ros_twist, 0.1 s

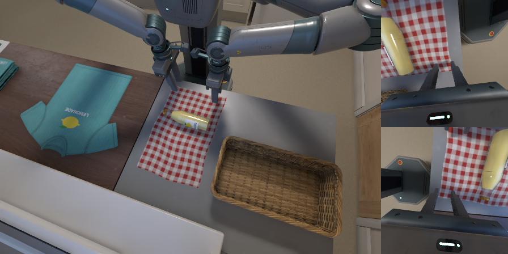R 407 63 805, 0 13 -99, 100 -1 -1, 40. L 415 247 806, 1 4 -100, -100 2 -1, 40. Base. Camera 818 319 1437, -34 -19 -92, -32 94 -7

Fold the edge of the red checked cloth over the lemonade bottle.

right_twist: {linear: {x: 0.000, y: 0.000, z: 0.000}, angular: {x: 0.00, y: 0.00, z: 0.00}}
right_gripper: {position: 0.040}
left_twist: {linear: {x: -0.003, y: -0.003, z: 0.001}, angular: {x: 0.00, y: 0.00, z: 0.00}}
left_gripper: {position: 0.040}
cmd_vel: {linear: {x: 0.000, y: 0.000}, angular: {z: 0.00}}
